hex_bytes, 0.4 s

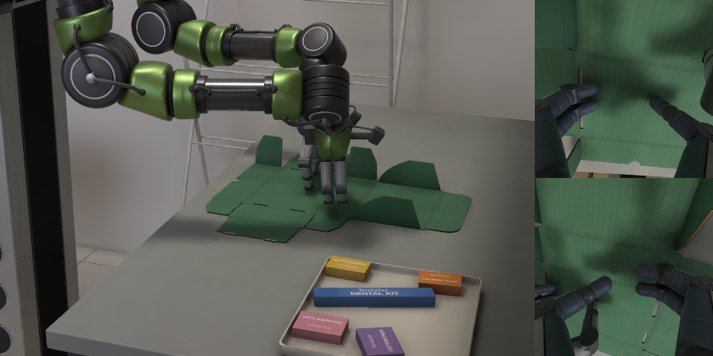R 128 535 1379, 12 97 20, -10 21 -97, 25, tips 0 -22 129, 12 21 131, -12 20 131. L 94 544 1481, 5 100 -1, -30 1 -95, 62, tips 0 40 139, 12 -39 140, -12 -39 140. Base. Camera 558, 1 35 94, 100 -2 0

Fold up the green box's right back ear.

7DD99A6E96CD85A9E3CC58008008008008008008008008008008008008008008007E7800800800800800800800800800800800800
